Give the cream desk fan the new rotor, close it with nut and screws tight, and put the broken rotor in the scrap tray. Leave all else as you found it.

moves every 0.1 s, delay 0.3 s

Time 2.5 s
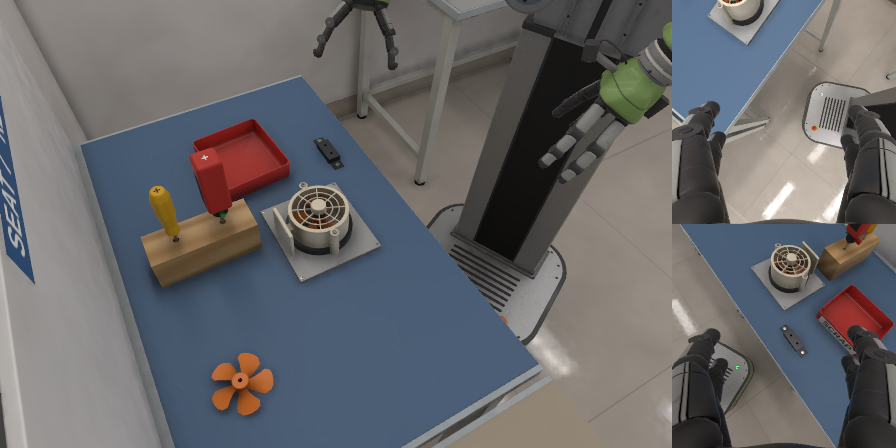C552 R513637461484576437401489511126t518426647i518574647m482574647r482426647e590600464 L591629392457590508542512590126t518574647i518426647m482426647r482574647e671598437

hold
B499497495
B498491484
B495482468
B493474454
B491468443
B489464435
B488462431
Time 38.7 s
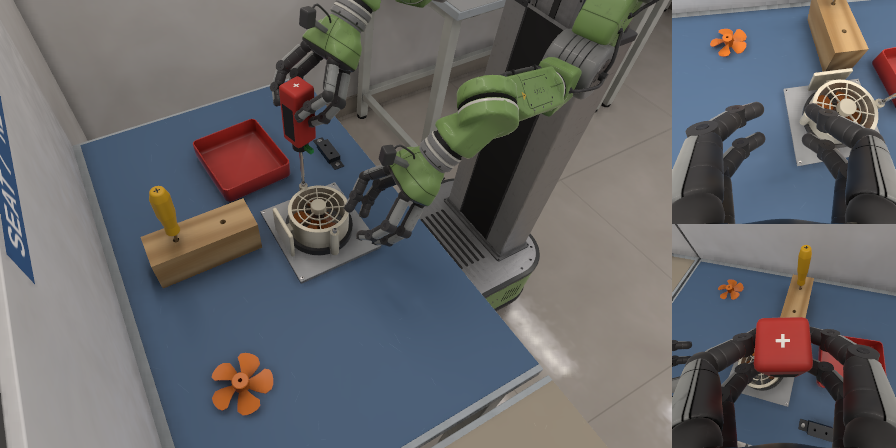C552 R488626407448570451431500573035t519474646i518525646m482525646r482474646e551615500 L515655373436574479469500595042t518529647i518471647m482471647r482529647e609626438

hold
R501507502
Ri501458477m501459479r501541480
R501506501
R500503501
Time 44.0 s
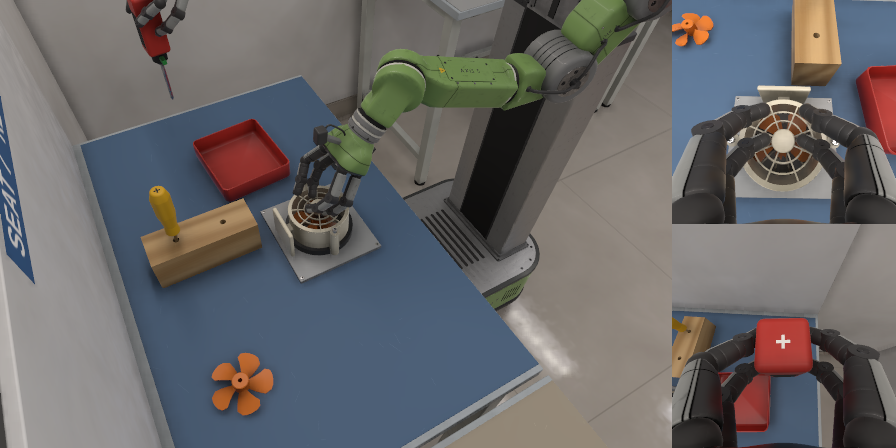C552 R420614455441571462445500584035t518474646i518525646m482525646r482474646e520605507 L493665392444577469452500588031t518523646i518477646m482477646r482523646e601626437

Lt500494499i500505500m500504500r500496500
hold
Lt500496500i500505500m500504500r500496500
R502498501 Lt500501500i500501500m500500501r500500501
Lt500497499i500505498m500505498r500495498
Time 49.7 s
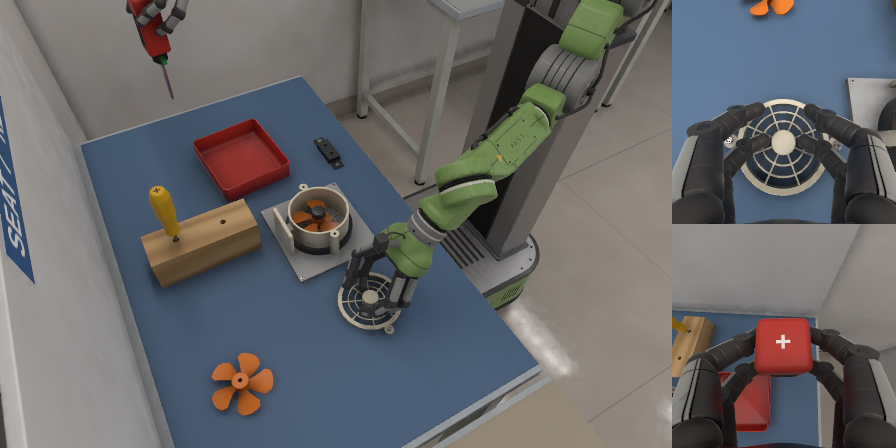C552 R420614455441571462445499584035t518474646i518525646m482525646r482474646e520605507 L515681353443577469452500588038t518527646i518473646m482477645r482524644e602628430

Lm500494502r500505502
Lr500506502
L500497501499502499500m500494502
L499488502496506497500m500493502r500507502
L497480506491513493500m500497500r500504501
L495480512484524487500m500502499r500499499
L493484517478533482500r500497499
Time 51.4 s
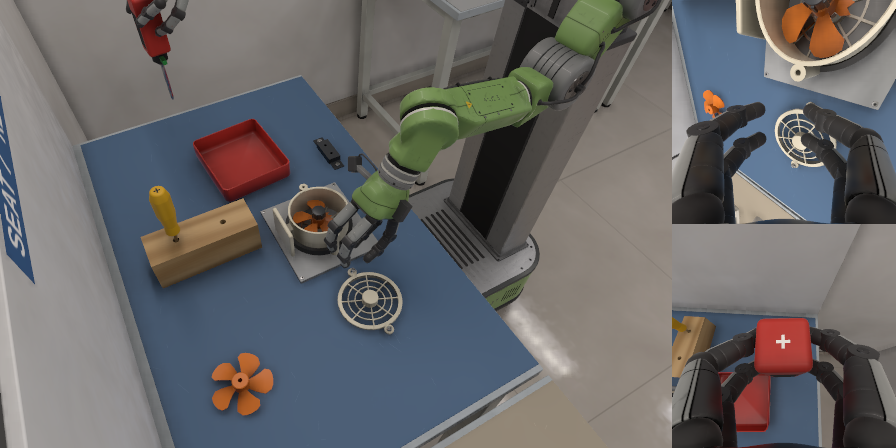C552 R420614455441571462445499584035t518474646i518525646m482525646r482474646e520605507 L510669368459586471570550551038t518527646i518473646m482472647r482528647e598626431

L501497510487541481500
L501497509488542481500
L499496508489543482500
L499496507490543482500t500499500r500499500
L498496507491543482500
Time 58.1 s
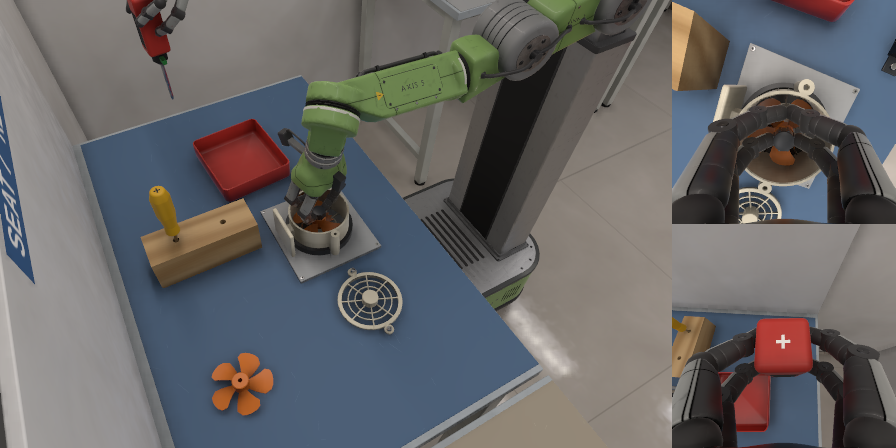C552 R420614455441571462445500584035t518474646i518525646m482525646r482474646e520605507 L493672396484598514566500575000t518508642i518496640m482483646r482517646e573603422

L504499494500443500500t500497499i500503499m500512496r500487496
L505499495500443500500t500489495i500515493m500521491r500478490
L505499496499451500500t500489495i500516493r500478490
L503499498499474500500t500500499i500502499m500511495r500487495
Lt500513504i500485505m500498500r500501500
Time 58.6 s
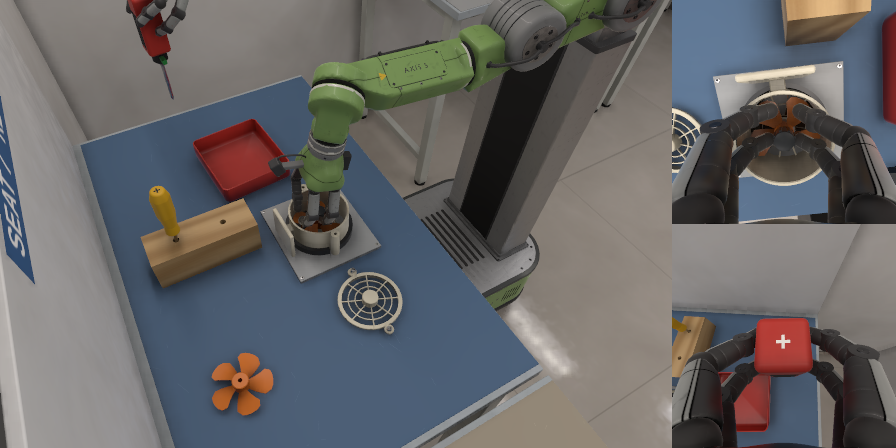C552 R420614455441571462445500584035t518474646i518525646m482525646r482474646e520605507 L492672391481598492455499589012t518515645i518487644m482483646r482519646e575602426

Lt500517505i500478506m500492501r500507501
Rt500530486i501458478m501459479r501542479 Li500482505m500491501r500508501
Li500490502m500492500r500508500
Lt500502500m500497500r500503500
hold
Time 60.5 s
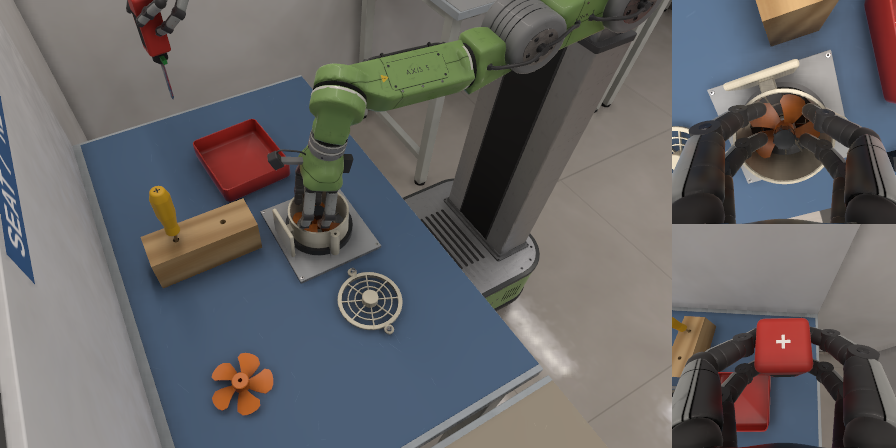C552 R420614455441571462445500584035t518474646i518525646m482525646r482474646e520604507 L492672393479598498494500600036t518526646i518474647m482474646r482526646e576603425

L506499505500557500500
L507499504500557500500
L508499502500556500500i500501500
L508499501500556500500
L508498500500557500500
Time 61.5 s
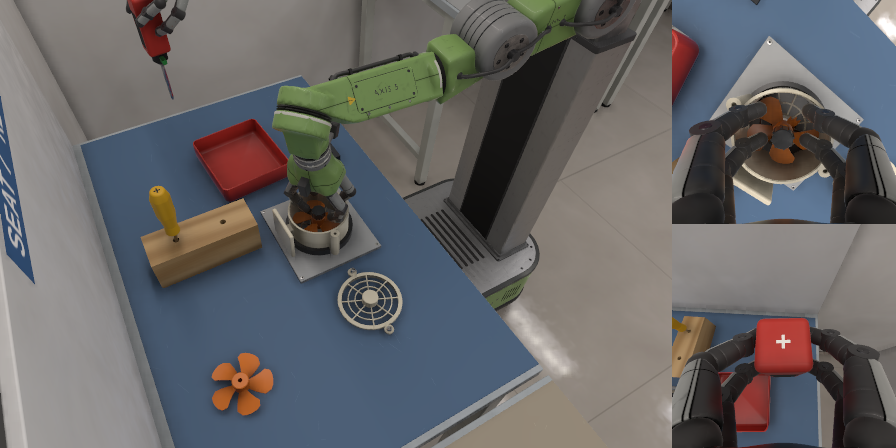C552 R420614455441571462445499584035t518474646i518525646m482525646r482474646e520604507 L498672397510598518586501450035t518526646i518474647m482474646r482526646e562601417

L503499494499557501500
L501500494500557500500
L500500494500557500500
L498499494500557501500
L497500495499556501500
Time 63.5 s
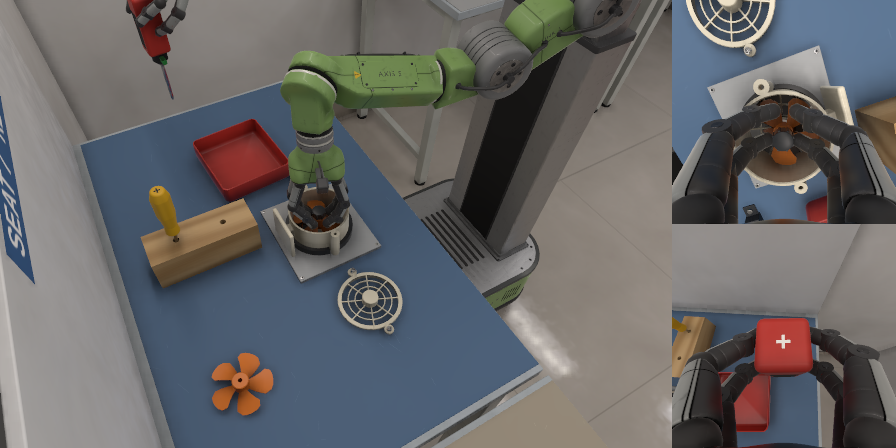C552 R420614455441571462445500584035t518474646i518525646m482525646r482474646e520604507 L496672389503598479401500487005t518511644i518490643m482482646r482517646e568616426

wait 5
L502499500500494500500
L504499501500478500500
L506499502500462500500
L506499503500451500500
L506499504500445500500i500499500
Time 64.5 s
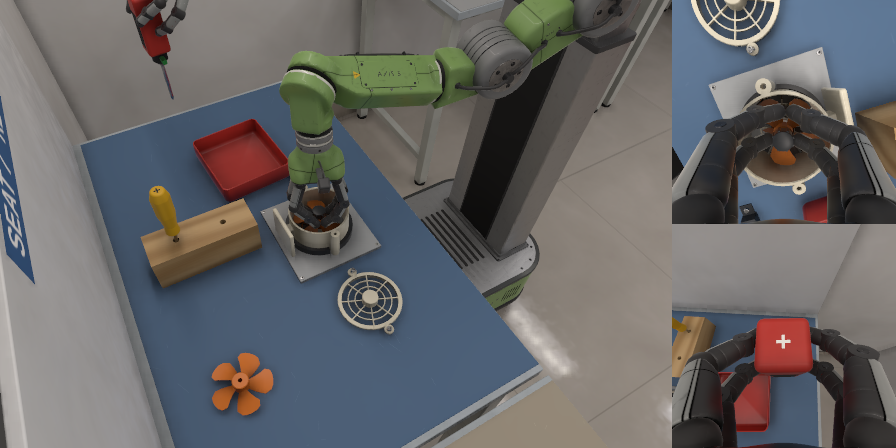C552 R420614455441571462445500584035t518474646i518525646m482525646r482474646e520604507 L496672389504598480402500479000t518509643i518493642m482482646r482517646e568616426

Re498498499 L506499505500443500500t500500501e486488490
L505498506501443500500e488489490
L503498506501442500500
L501499507500442500500
L500499507500443500500m500513496
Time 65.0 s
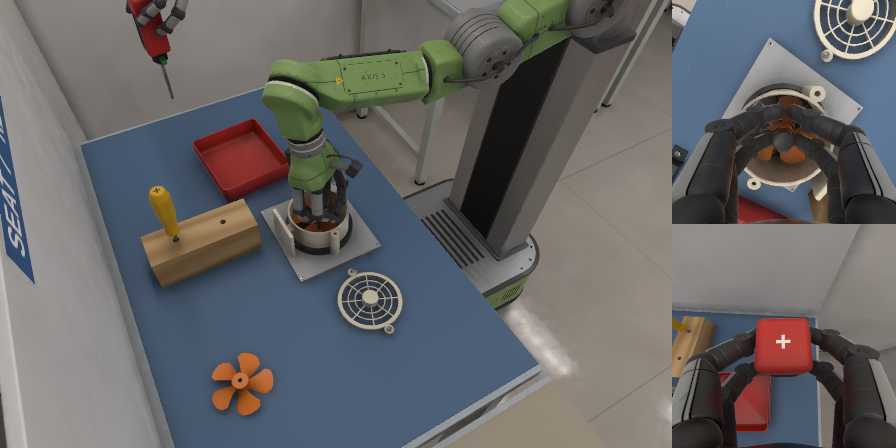C552 R420615455441571462445500584035t518474646i518525646m482525646r482474646e520604507 L499672392519598492462500408001t518509643i518493642m482482646r482517646e561609423

L499498506500443500500t500501500i500500501m500512496r500488496
L497499505500443500500i500499501
L496499504500443501500m500512496r500489496
L495498503500443501500r500488496
L495499501501443501500e512503499
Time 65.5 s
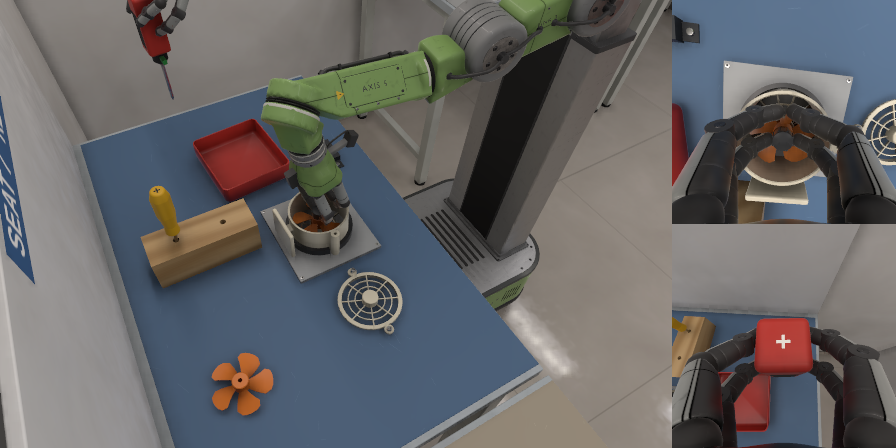C552 R420614455441571462445500584035t518474646i518525646m482525646r482474646e521604508 L499672396516598513564500423002t518510644i518492643m482481646r482517646e559602418

Re498502498 L494499499501443500500i500501500m500513496e514504501
L494499498500443500500e514505504
L495499497500443500500
L496499495500443501500m500512496
L497499494499443501500i500499500
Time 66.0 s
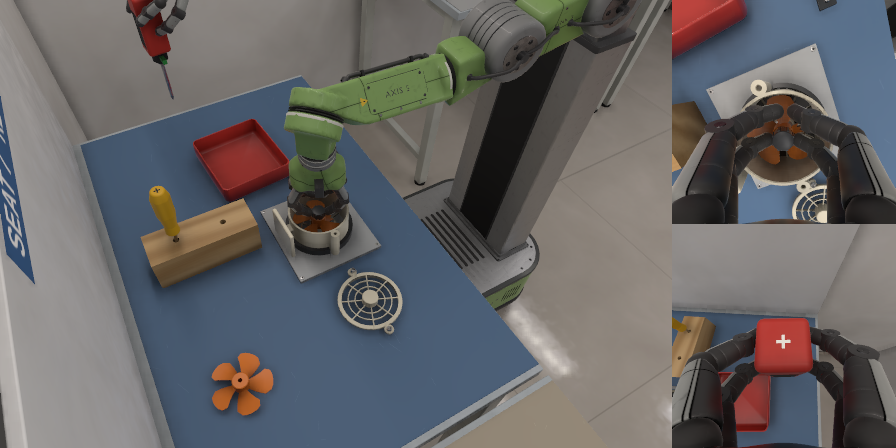C552 R420614455441571462445500584035t518474646i518525646m482525646r482474646e520604508 L495672398498598521600500509003t518510644i518492643m482482646r482517646e566602418

L498499494499443500500m500511496r500488495
L499499493500443500500t500501500i500498500m500510496r500488495
L501499493500443500500r500489496
L502499493499443500500t500499500i500501500m500511496r500487496
L504499493499443500500m500512496r500486495
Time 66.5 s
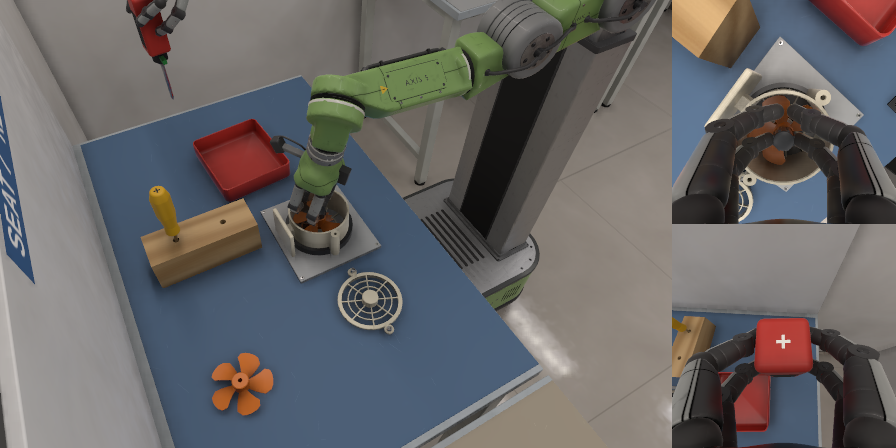C552 R420614455441571462445500584035t518474646i518525646m482525646r482474646e520604507 L492672395480598506528499596003t518510644i518492643m482482646r482518647e574603423

L505499494500443500500
L505499496500452500500t500501500m500511496r500487495
L503499498499474500500t500506501i500494501m500505498r500493497
Lt500512502i500486503m500496500r500503499
Lt500514502i500483503m500492500r500507500
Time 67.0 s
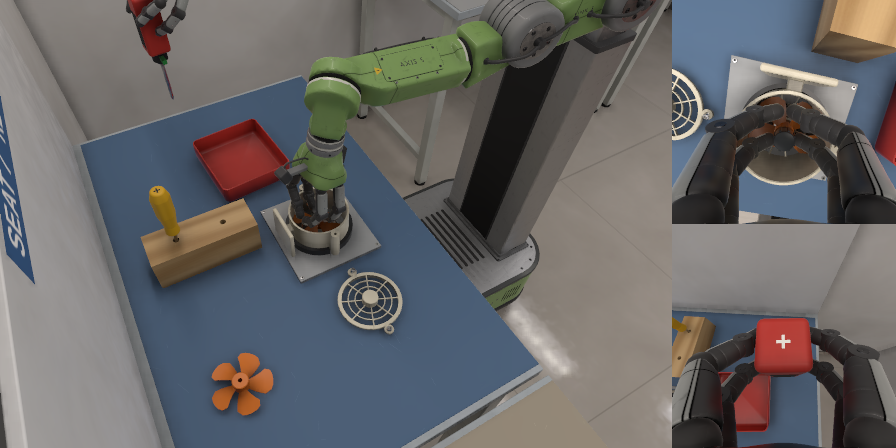C552 R420614455441571462445500584035t518474646i518525646m482525646r482474646e520604507 L493672390485598486430499571001t518509644i518492643m482483646r482518647e575601426

Lt500510502i500487503m500492501r500507501
Lr500506501
Lr500502501
hold
Lm500501500
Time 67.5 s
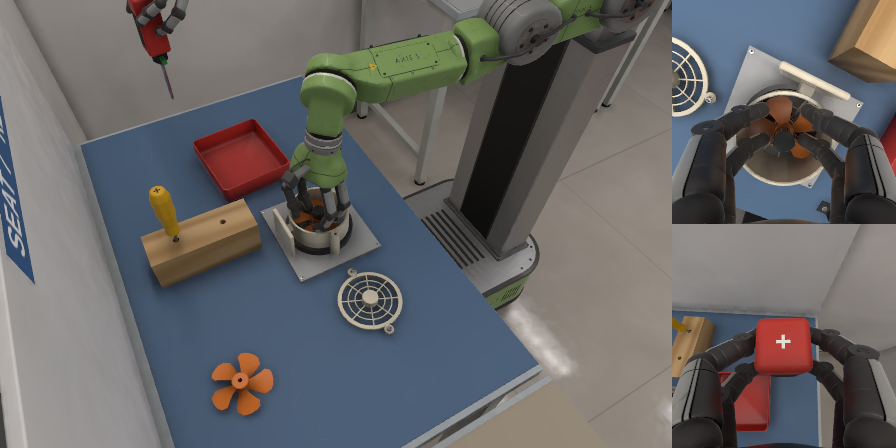C552 R420614455441571462445500584035t518474646i518525646m482525646r482474646e520604507 L493672390487598483421500561032t518524646i518477646m482475646r482524647e574600427

Li500497500m500501500r500500499
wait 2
L500499502500524500500i500497501
L498499504500548500500t500501500
Re499498499 L498499505500556501500i500497501e504509495
L499499506500556501500e500507493
Re498499499 L500499506500557500500i500498500e496504492
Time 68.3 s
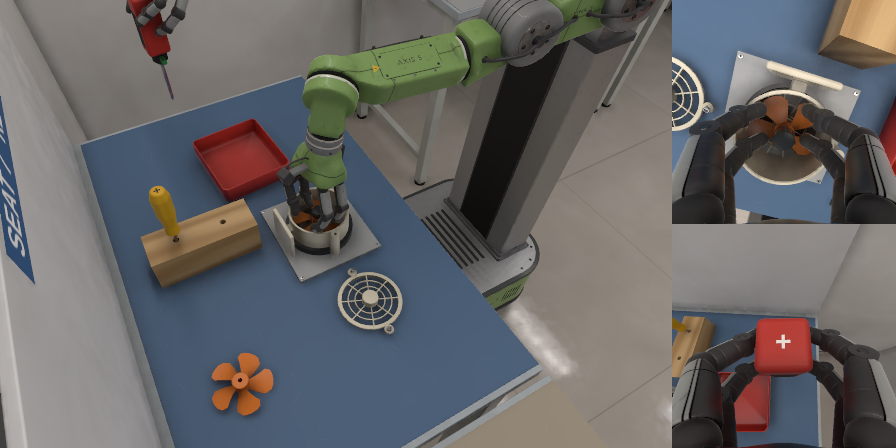C552 R420614455441571462445500584035t518474646i518525646m482525646r482474646e520604507 L493672391484598487439500579035t518525647i518474647m482475647r482526646e574601426

L501499506500557500500
L503499506501557500500
L504499506501557500500i500499500
L506499506500557500500i500501500
L507499504500557500500
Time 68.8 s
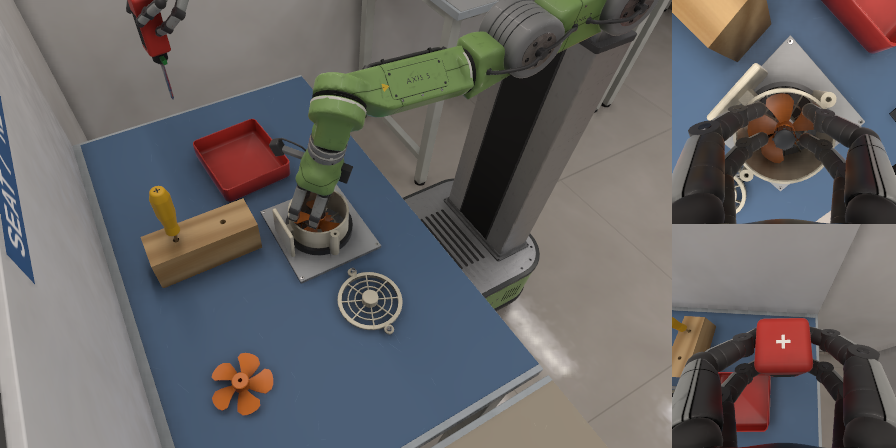C552 R420614455441571462445499584035t518474646i518525646m482525646r482474646e520604507 L492672395481598508540501592037t518526647i518473647m482475647r482526646e575604423

L508499502500557500500
L508499501500557500500
L508499500500557500500
L508498499500556500500
L507498498500556500500
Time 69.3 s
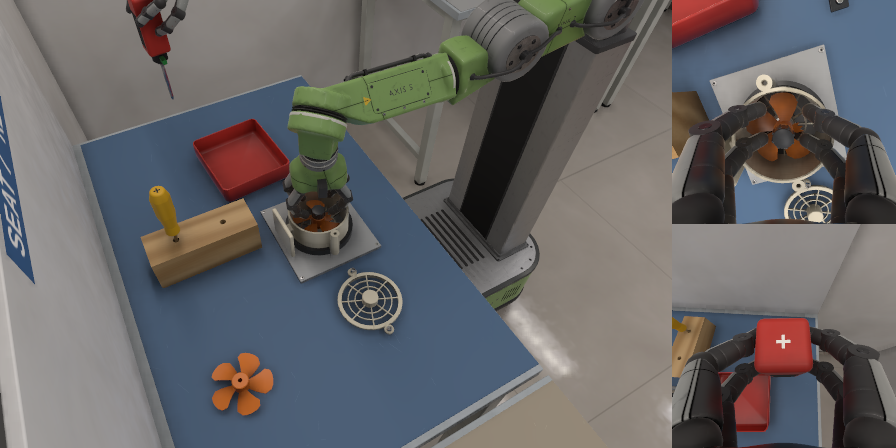C552 R420614455441571462445499584035t518474646i518525646m482525646r482474646e520604507 L495672397498598520600501508036t518526647i518474647m482475647r482526646e567602418

L506499496500557500500
L505499495500557500500
L504499495499557500500
L503499494499556500500
L502500494500556500500
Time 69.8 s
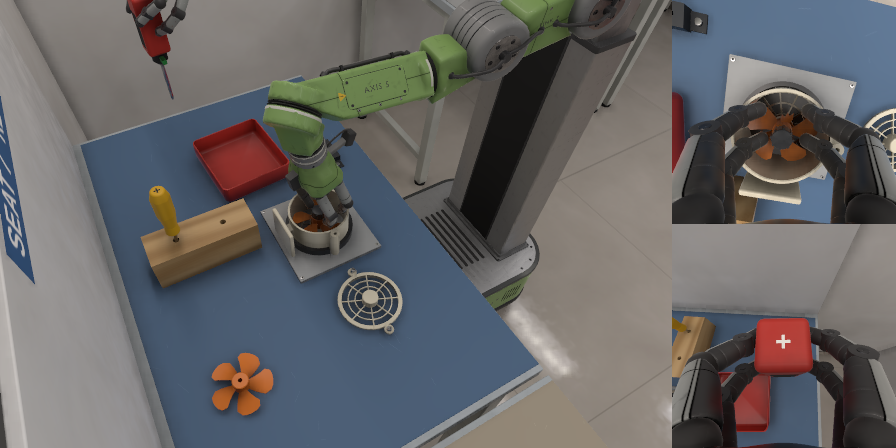C552 R420614455441571462445499584035t518474646i518525646m482525646r482474646e520604508 L499672396516598513563501422035t518525646i518474647m482475647r482526646e560601418

L500499494500557500500
L499499494500557501500
L498500495500557501500
L497500496499555501500
L496499497499550500500
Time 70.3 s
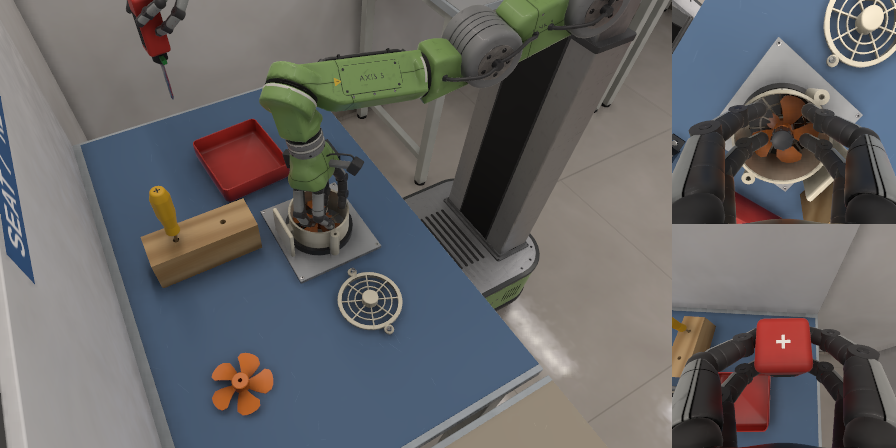C552 R420614455441571462445500584035t518474646i518525646m482525646r482474646e520604508 L499672391518598490451500413035t518525646i518474647m482475647r482526646e561607422

L497499498499542500500t500498500i500503500m500503500r500498500
L499500499500525500500t500492500i500505500m500505500r500492500
L500500500t500495500m500505500r500490500
L500499500500501501500t500495500i500505500m500506500r500496500
L501499501t500496500i500505500m500506500r500496500
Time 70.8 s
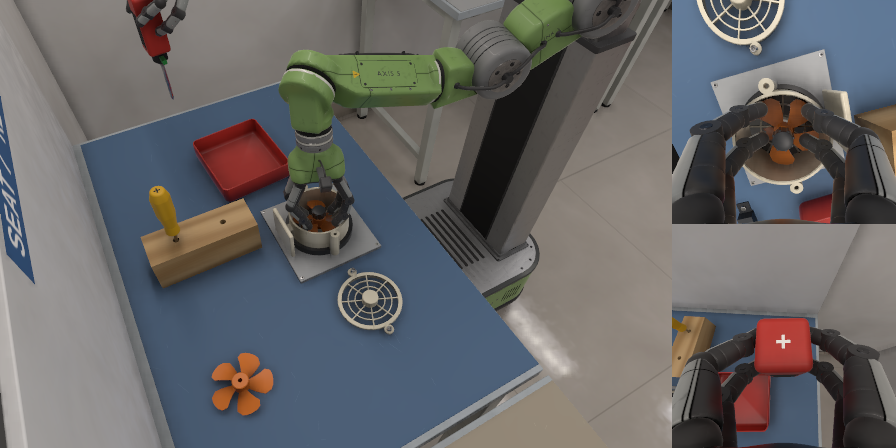C552 R420614455441571462445500584035t518474646i518525646m482525646r482474646e520604507 L496672389503598480401500484032t518524646i518476646m482476647r482525646e567616426

Li500505500m500501499r500501500
Lt500499499i500503499m500505498r500495499
Lt500496498i500507497m500510496r500490497
Lt500494497i500510495m500515495r500485495
Lm500514495
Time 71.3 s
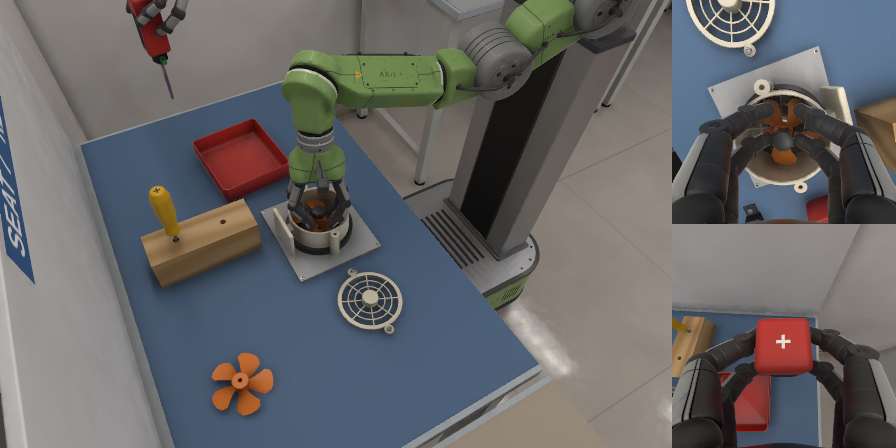C552 R420614455441571462445500584035t518474646i518525646m482525646r482474646e520604507 L496672389502598480401499487017t518516646i518483647m482480647r482520647e568616426

Li500505498r500487495
hold
L502499500500497500500
L503499501500483500500
L505499501500466500500
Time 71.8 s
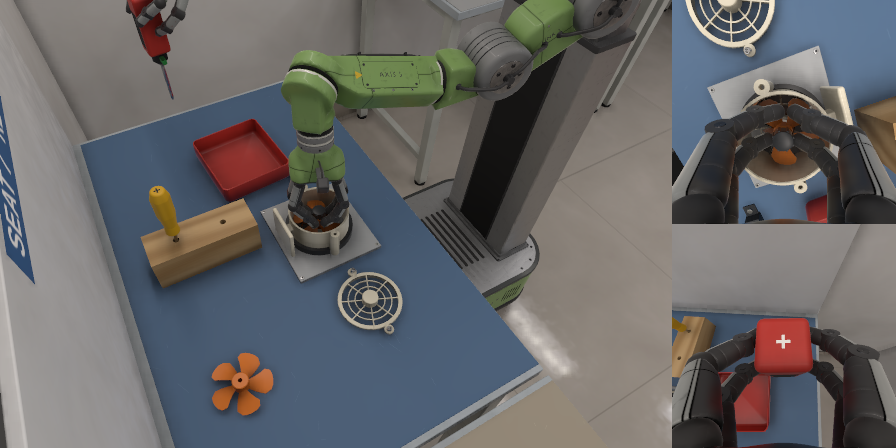C552 R420614455441571462445500584035t518474646i518525646m482525646r482474646e520604507 L496672389502598480401499487001t518510643i518493642m482482646r482517646e568617426

L506499503500453500500
L507498504500446500500
L506498505501444500500
L505499505501443500500
L503498506500443500500
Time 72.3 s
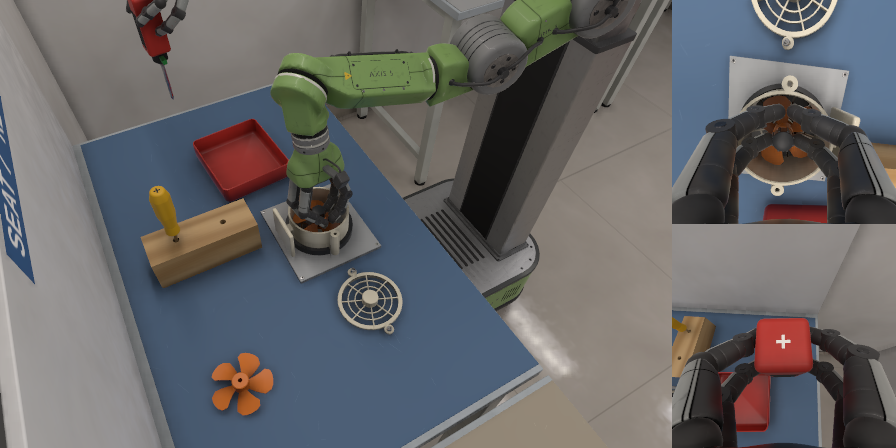C552 R420614455441571462445500584035t518474646i518525646m482525646r482474646e520604507 L498672390511598483417499445001t518510643i518493642m482482646r482517646e565613425

L502498507500443500500
L500498507500443500500
L499498506501443500500
L497498505501443500500
L496499504500443500500
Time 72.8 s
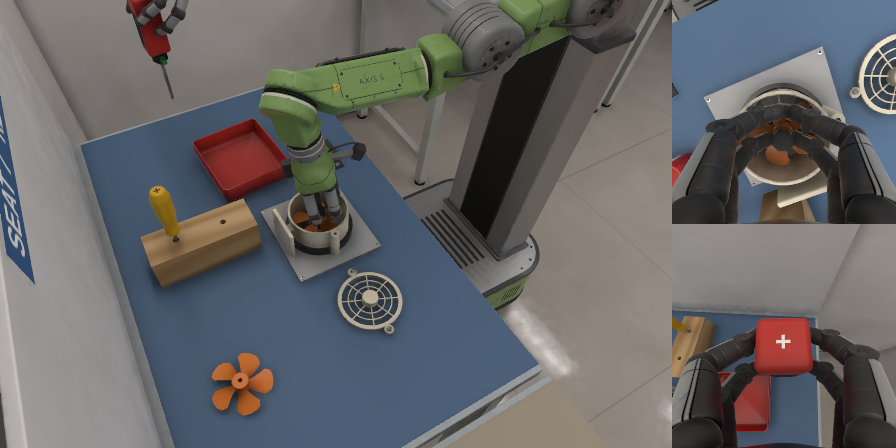C552 R420614455441571462445500584035t518474646i518525646m482525646r482474646e520604508 L500672394520598504520500402001t518510643i518493642m482482646r482517646e559603420

L495499503500443500500
L495499502500442501500
L495499500500442501500
L494499498500443500500
L495499497500443500500
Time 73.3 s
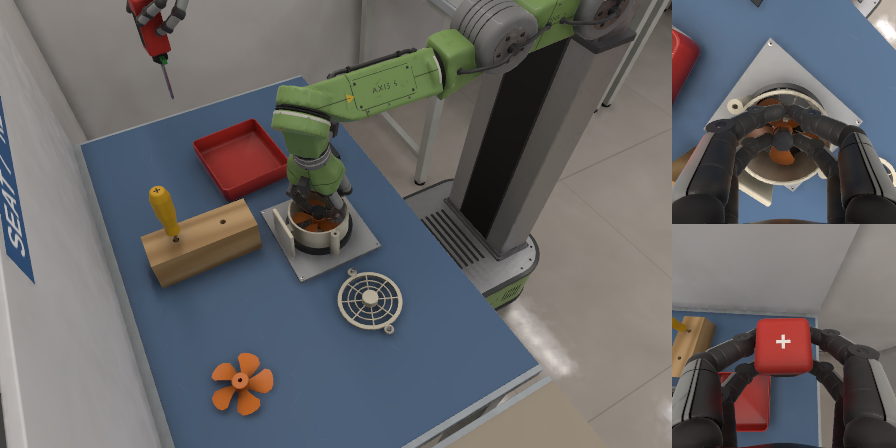C552 R420614455441571462445500584035t518474646i518525646m482525646r482474646e520604508 L497672398506598520596500471001t518510643i518493642m482482646r482517646e562598417

L496499496500443501500
L496499494499443501500
L497499493499444500500
L499499493500443500500
L500499493500443500500
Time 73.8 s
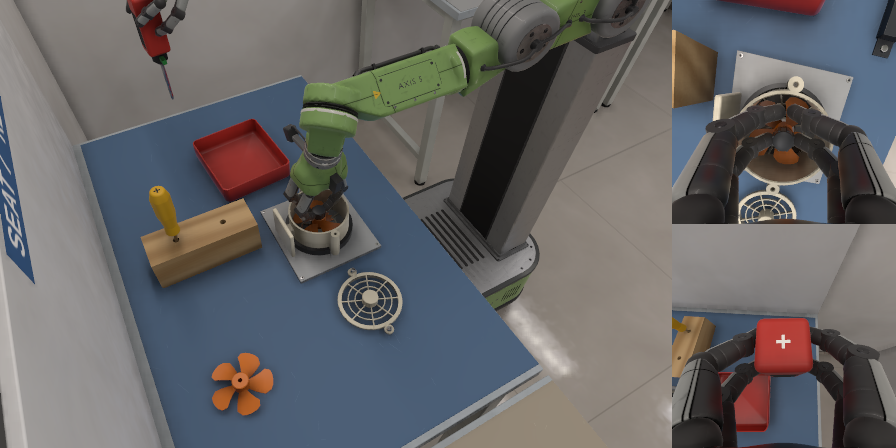C552 R420614455441571462445500584035t518474646i518525646m482525646r482474646e520604508 L493672397485598515570500571001t518510643i518493642m482482646r482517646e570598420

L502499493499443500500
L503499493499443500500
L505499494500443500500
L505498495500447500500i500499500
L504499497499467500500t500504501i500495502m500507497r500492497
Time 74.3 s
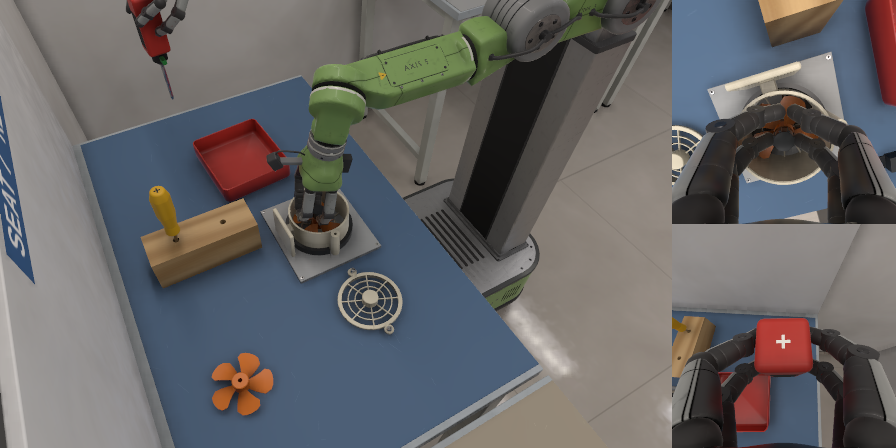C552 R420614455441571462445500584035t518474646i518525646m482525646r482474646e520604507 L492672392480598494471500596001t518510643i518493642m482483646r482518646e575597425

Lt500510503i500487504m500499500r500501500
Lt500514503i500483504m500493500r500506500
L502499500500500500500t500512502i500486503m500492500r500507500
Lm500492500r500507500
Lm500496500r500503500
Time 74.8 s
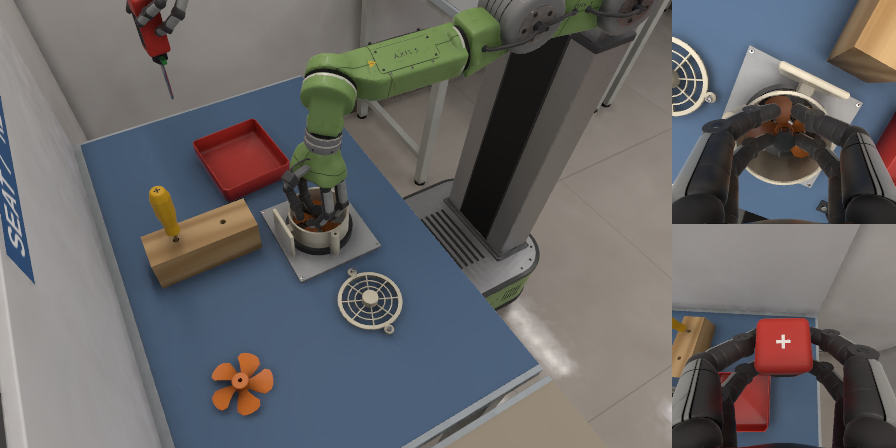C552 R420614455441571462445500584035t518474646i518525646m482525646r482474646e520604507 L493672390487598483421500561015t518516645i518486645m482482646r482520646e573595426

hold
Li500497500m500501500
hold
Li500497500
L501499500i500497501
Li500497501
L501499501500504500500i500497501
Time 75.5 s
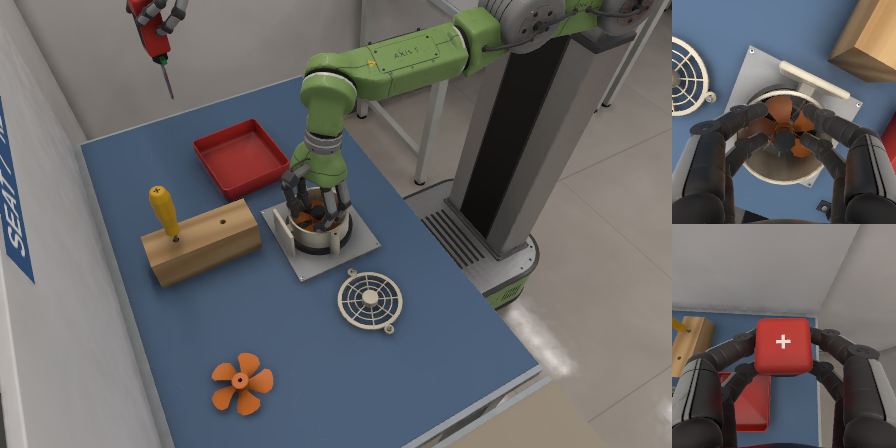C552 R420614455441571462445500584035t518474646i518525646m482525646r482474646e520604507 L493672390487598483421500561034t518526646i518476646m482475646r482526646e573595426

L499500502500524500500i500497501
L498500504500545501500
L499500505500555501500
L499499505500557500500
L500498506500557500500
L501499507501557500500
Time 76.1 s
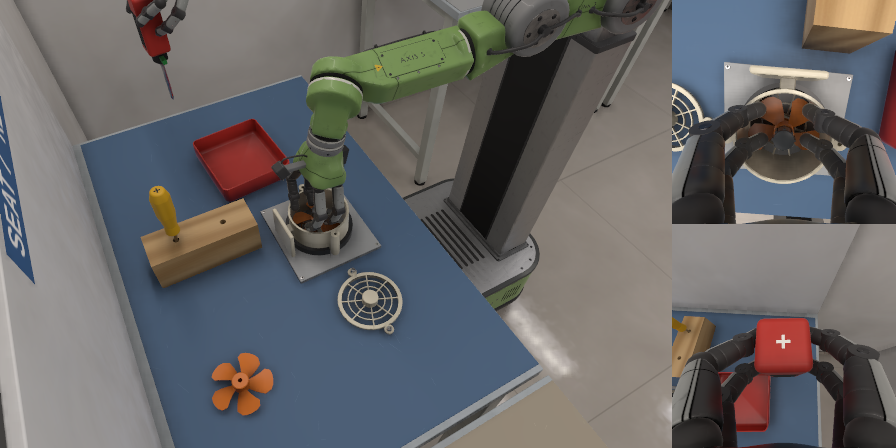C552 R420614455441571462445500584035t518474646i518525646m482525646r482474646e520604507 L492672391482598489447500585036t518526646i518474647m482475646r482526646e575596426

L503499506501557500500i500499500
L504499505500557501500i500501500
L506499505500557501500
L507498504500557500500
L508498503500557500500
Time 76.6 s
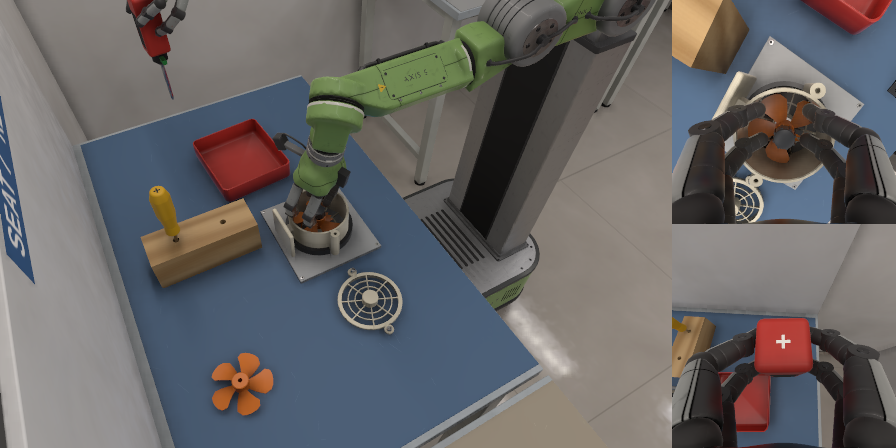C552 R420614455441571462445499584035t518474646i518525646m482525646r482474646e520604507 L492672395483598512559500581037t518526646i518473647m482475646r482526646e573597422

L508499502500557500500
L508499500500557500500
L507499499500556500500
L507499497500556500500
L506499496500557500500
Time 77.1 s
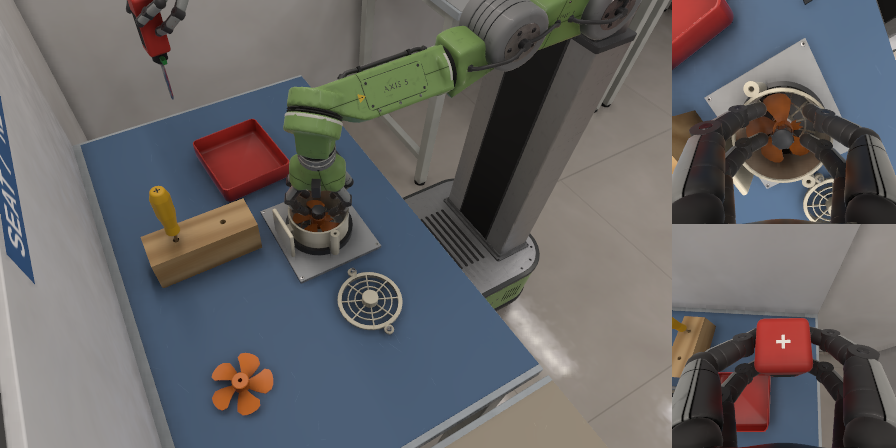C552 R420614455441571462445499584035t518474646i518525646m482525646r482474646e520604508 L496672397500598521600501497036t518526646i518474647m482475646r482526646e565597418

L506499495499557500500
L505499495499557500500
L503499494499557500500
L501499494499557500500
L500499494500557500500
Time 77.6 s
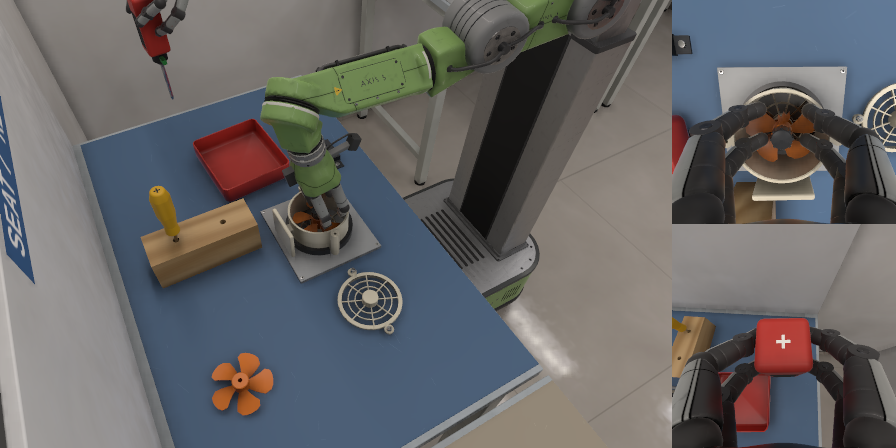C552 R420614455441571462445499584035t518474646i518525646m482525646r482474646e520604508 L499672395519598508535501406036t518525646i518474647m482475646r482526646e559598418

L499500495500556500500
L497500495500556501500
L497500496500556501500
L497499497499551500500
L497499498499541500500t500498500i500504499m500502500r500498500
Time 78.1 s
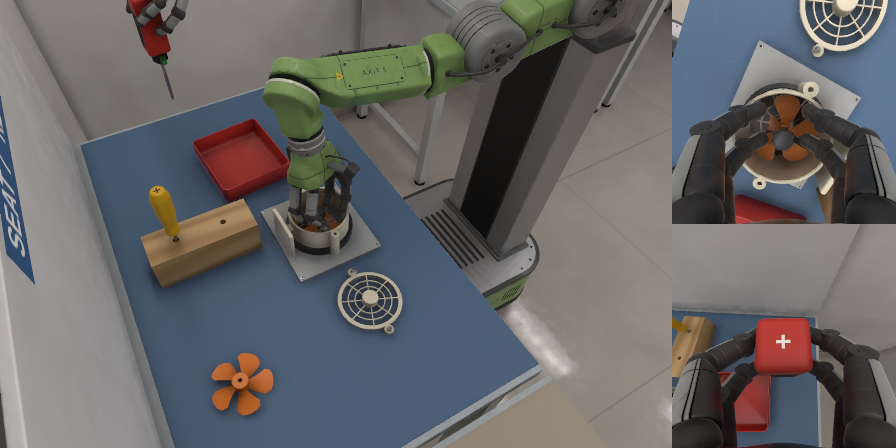C552 R420614455441571462445500584035t518474646i518525646m482525646r482474646e520604508 L499672391515598487434500425036t518526646i518474647m482475646r482526646e562606423

L498499499500524501500t500496500i500506499m500504500r500495500
L500500500500508501500t500496500i500505500
Lt500496500i500504500m500504500r500495500
L501499501500500500500t500496500i500504500m500504500r500495500
Lt500496500i500504500m500504500r500495500
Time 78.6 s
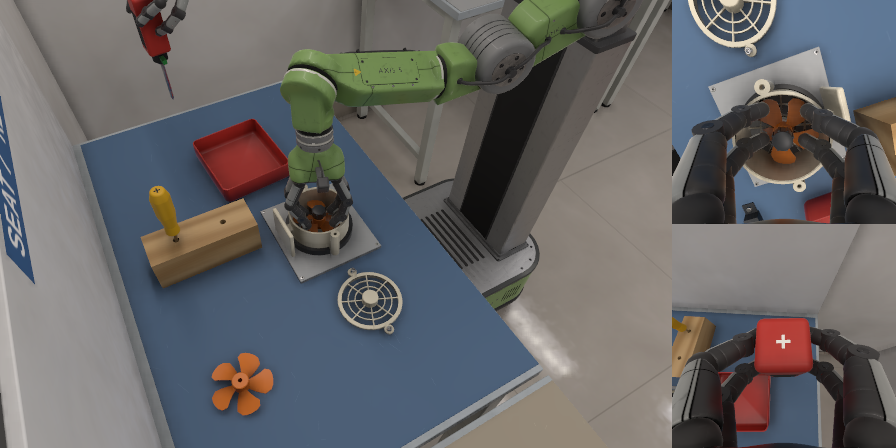C552 R420614455441571462445500584035t518474646i518525646m482525646r482474646e520604507 L496672389502598480401500487029t518523646i518478646m482477646r482523646e568613426

Lt500499500i500500501m500501500r500499500
L502499500t500498499i500504498m500505498r500496498
Lt500495498i500509497m500510497r500491497
Lt500493497i500512495m500513495r500487495
L501499500m500512496
Li500504498m500511496
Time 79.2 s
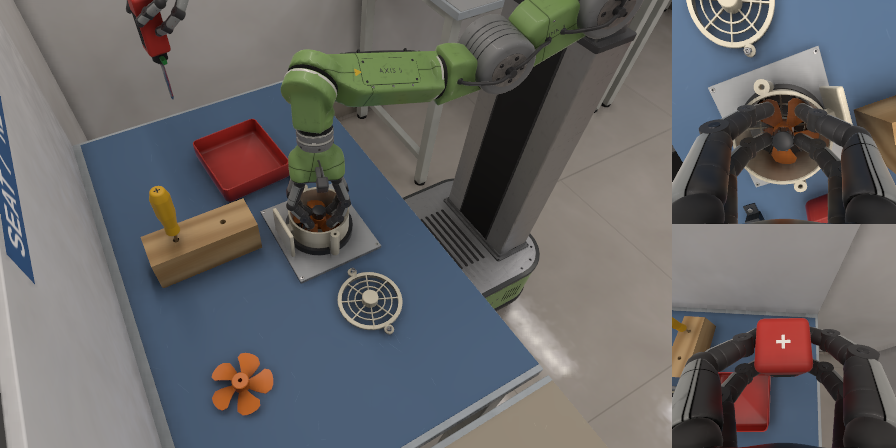C552 R420614455441571462445500584035t518474646i518525646m482525646r482474646e520604507 L496672389502598480401500487019t518518646i518483647m482480646r482519646e568613426

hold
Lr500489496
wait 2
L502499500500497500500
L503499501500483500500
L505499501500466500500
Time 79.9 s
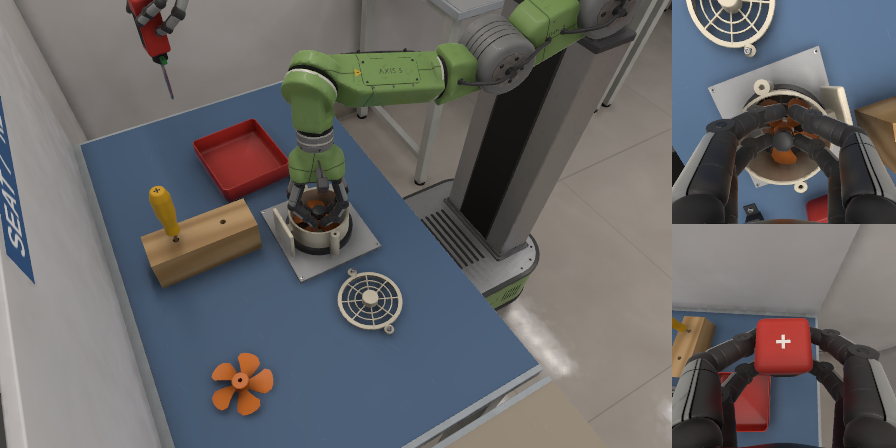C552 R420614455441571462445500584035t518474646i518525646m482525646r482474646e520604507 L496672389502598480401500487002t518511643i518494642m482482646r482518646e568613426

L506499503500454500500
L506498504500448500500
L506498505500446500500
L505498505500446500500
L504498506501445500500
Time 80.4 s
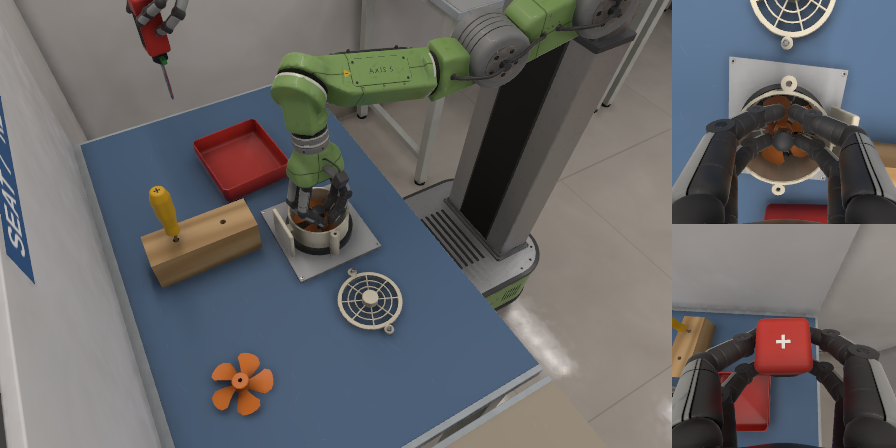C552 R420614455441571462445500584035t518474646i518525646m482525646r482474646e520604507 L498672390513598484422500437002t518511643i518494642m482482646r482517646e565609425

L502498506501445500500
L501499506500445500500
L499498506500445500500
L498498505500446500500
L497498504500446501500
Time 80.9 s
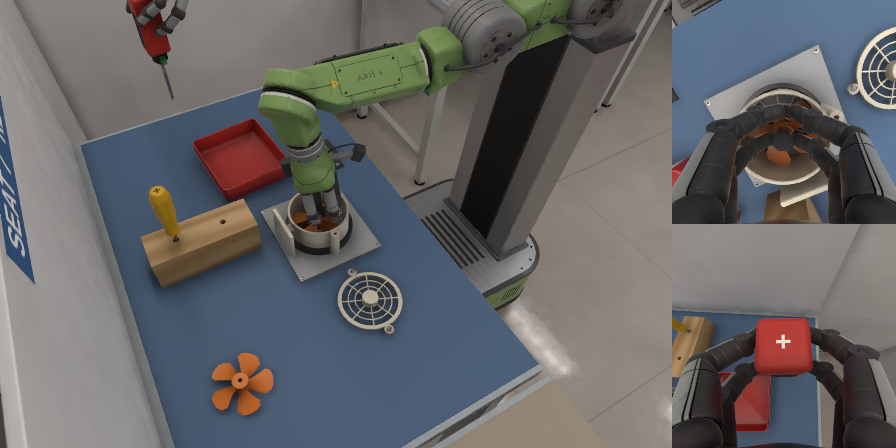C552 R420614455441571462445500584035t518474646i518525646m482525646r482474646e520604508 L500672394520598503514500401002t518511643i518494642m482482646r482517646e559600420

L496499503500445501500
L495499502501445501500
L495499501501445500500
L495499500500445500500
L495499498500445500500
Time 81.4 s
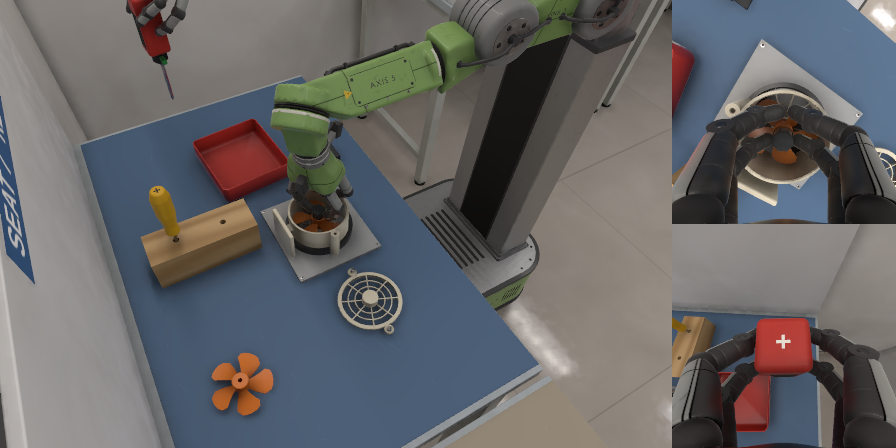C552 R420614455441571462445500584035t518474646i518525646m482525646r482474646e520604508 L497672397508598519592500461002t518511643i518494642m482481646r482517646e561595417

L495499497500446501500
L496499496500446501500
L497499495500446500500
L498499494500446500500
L499499494500449500500
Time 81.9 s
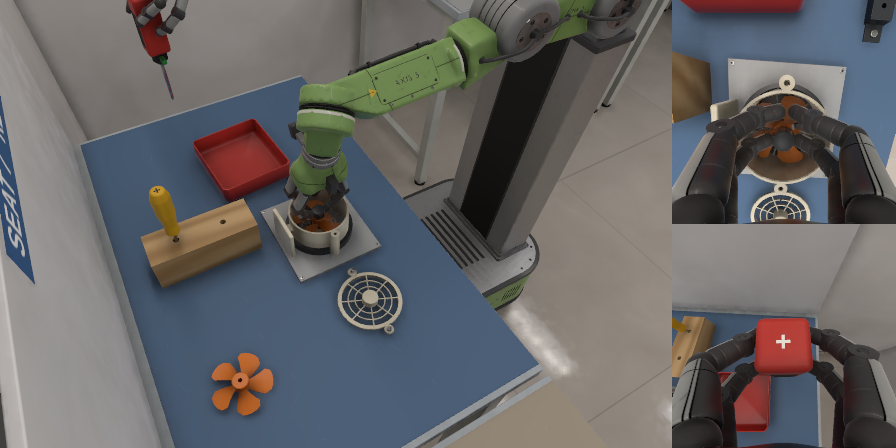C552 R420614455441571462445500584035t518474646i518525646m482525646r482474646e520604508 L493672397489598518586500551002t518511643i518494642m482482646r482517646e568594419

L500498496499469500500
L501496499499489500500
L502493500
L502491500
Ri501458478m501459479r501541480 L502489500
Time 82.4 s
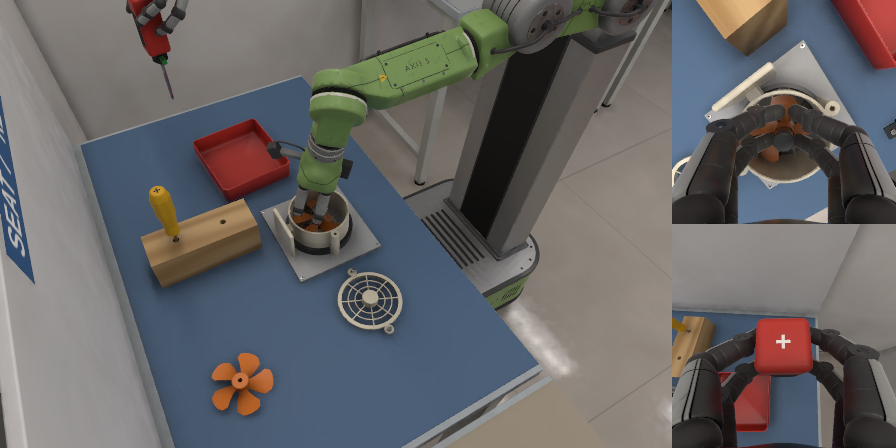C552 R420614455441571462445500584035t518474646i518525646m482525646r482474646e520604507 L491671394479598503514500599002t518511643i518494642m482482645r482518646e573593423

Ri501458478m501459479r501541480 L501489501
Ri501458478m501459479r501541480 L501492501
Ri501458478m501459479r501541480
Ri501458478m501459479r501541480
Ri501458478m501459479r501541480
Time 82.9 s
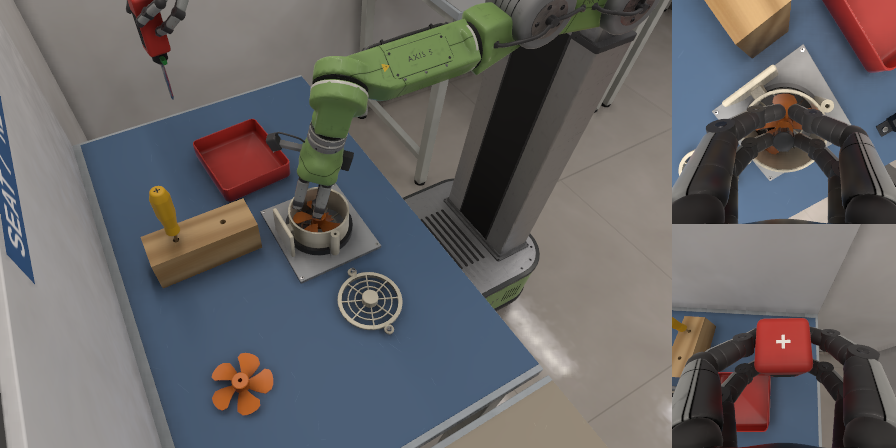C552 R420614455441571462445499584035t518474646i518525646m482525646r482474646e520604507 L492666394479598503513500599002t518511643i518494642m482482645r482518646e574591424

Ri501458478m501459479r501541480 L503498499500501500500
Ri501458478m501459479r501541480 L511493497500506500500e506502499
Ri501458478m501459479r501541480e498499499 L521489495500513499500e513507500
Ri501458478m501459479r501541480 L529491494499519499500
Ri501458478m501459479r501541480 L533496493499522498500
Ri501458478m501459479r501541480 L533500493500523498500
